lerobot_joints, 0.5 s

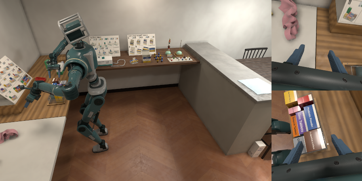R joints 100 61 -115 129 -80 42 -29, 346 -111 946, 3 58 -82, 100 -4 0, 79. L joints 64 97 -71 135 -118 51 41, 411 349 993, 63 -9 -77, -14 -99 0, 66. Torso joints 401. Base. Camera -227 1397 1776, -14 -80 -58, -99 16 1
{"right_j1.pos": 100.4, "right_j2.pos": 61.1, "right_j3.pos": -115.1, "right_j4.pos": 129.4, "right_j5.pos": -79.7, "right_j6.pos": 41.9, "right_j7.pos": -28.8, "right_grip.pos": 71, "left_j1.pos": 64.1, "left_j2.pos": 97.0, "left_j3.pos": -71.0, "left_j4.pos": 135.3, "left_j5.pos": -117.7, "left_j6.pos": 50.5, "left_j7.pos": 41.0, "left_grip.pos": 60, "t1.pos": 401.2, "forward.pos": 0.0, "left.pos": 0.0, "turn_left.pos": 0.0}

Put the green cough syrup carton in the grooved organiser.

{"right_j1.pos": 103.5, "right_j2.pos": 69.4, "right_j3.pos": -115.1, "right_j4.pos": 129.2, "right_j5.pos": -87.6, "right_j6.pos": 42.2, "right_j7.pos": -11.2, "right_grip.pos": 71, "left_j1.pos": 64.2, "left_j2.pos": 97.0, "left_j3.pos": -71.0, "left_j4.pos": 135.3, "left_j5.pos": -117.7, "left_j6.pos": 50.6, "left_j7.pos": 41.0, "left_grip.pos": 60, "t1.pos": 401.2, "forward.pos": 0.0, "left.pos": -0.1, "turn_left.pos": 0.0}
